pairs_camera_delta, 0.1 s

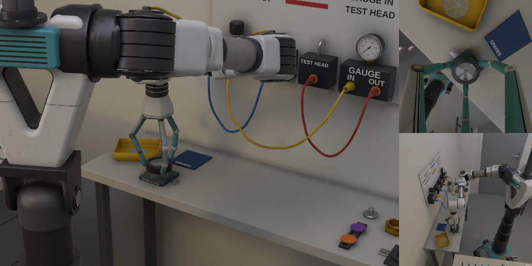R -111 85 1808, 0 92 40, 98 8 -18, 64, tips 0 -38 198, 34 20 199, -33 20 199. Base. Camera 841, 0 -92 -40

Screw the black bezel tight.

position x=+0 y=-1 z=+0 rotation rx=+0.0 ry=+0.9 rz=+0.5 grip=-15 thumb thumb_x=+0 thumb_y=+18 thumb_z=-3 index index_x=-24 index_y=-15 index_z=-6 middle middle_x=+23 middle_y=-14 middle_z=-6 | base forward=+0 left=+0 turn_left=+0.0
